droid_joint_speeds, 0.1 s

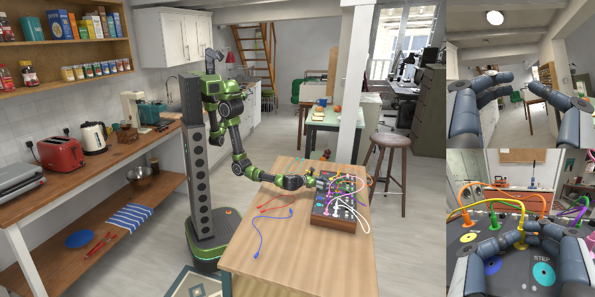R joints 62 6 92 80 -69 9, 505 -652 87, 82 -56 -7, -55 -83 11, 2, tips 0 -8 126, 12 11 131, -12 10 131. L joints 41 1 143 58 -53 29, 496 474 450, 69 52 51, 69 -69 -22, 21, tips 0 20 130, 12 -18 131, -12 -18 131. Torso joints 529. Base. Camera -446 -1693 877, 28 88 -39, 95 -32 -5

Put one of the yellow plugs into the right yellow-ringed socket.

[0.00, 0.00, -0.05, 0.02, 0.01, -0.06, 1.00, 0.000, 0.000, 0.000, 0.000, 0.000, 0.000, 0.000, 0.000, 0.000, 0.00, 0.00, 0.00, 0.00, 0.00, 0.00, 0.84, 0.000, 0.000, 0.000, 0.000, 0.000, 0.000, 0.000, 0.000, 0.000, 0.000, 0.000, 0.000, 0.00]
